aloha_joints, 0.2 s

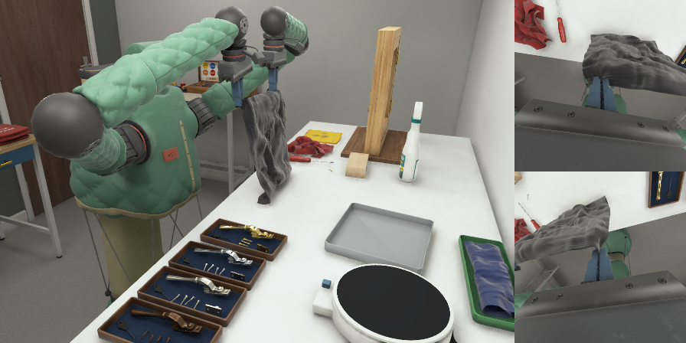R joints 123 47 -77 124 -49 96 -94, 472 -106 320, 0 18 -98, 0 -98 -18, 2. L joints 135 46 -91 123 134 -98 80, 474 125 320, 0 0 -100, 0 -100 0, 3. Torso joints 456. Base. Camera 1003 -1059 558, -41 83 -39, 90 45 0
[2.363, 0.798, -1.592, 2.145, 2.333, -1.714, 1.395, 0.02, 2.152, 0.820, -1.348, 2.160, -0.847, 1.669, -1.647, 0.02, 0.456, 0.000, 0.000, 0.000]

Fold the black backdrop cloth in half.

[2.388, 0.781, -1.577, 2.089, 2.362, -1.758, 1.379, 0.05, 2.181, 0.800, -1.332, 2.105, -0.816, 1.710, -1.654, 0.00, 0.458, 0.000, 0.000, 0.000]
